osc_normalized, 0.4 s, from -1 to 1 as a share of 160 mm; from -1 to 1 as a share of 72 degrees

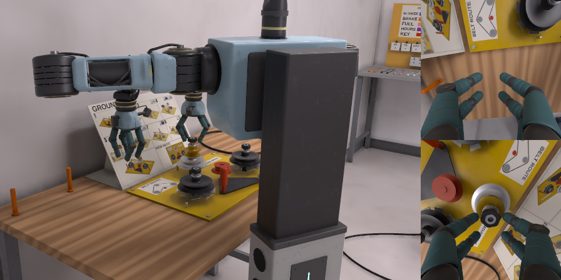R 490 26 144, 0 0 -100, 54 84 0, 38, tips 19 -27 131, 19 27 131, -19 26 131, -19 -27 131. L 341 301 166, 0 0 -100, -92 -39 0, 28, tips 19 22 131, 19 -22 131, -19 -22 131, -19 21 131. Base. Camera -892 616 608, 86 -41 -30, -42 -91 2

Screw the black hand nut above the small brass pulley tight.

[-0.006, 0.095, 0.002, 0.002, 0.001, 0.699, 0.32, 0.000, 0.000, 0.000, 0.000, 0.000, 0.000, 0.000, 0.000, 0.000, 0.000, 0.000, 0.000, 0.000, 0.000, 0.000, 0.000, 0.000, 0.000, 0.49, 0.000, 0.000, 0.000, 0.000, 0.000, 0.000, 0.000, 0.000, 0.000, 0.000, 0.000, 0.000, 0.000, 0.000, 0.000]
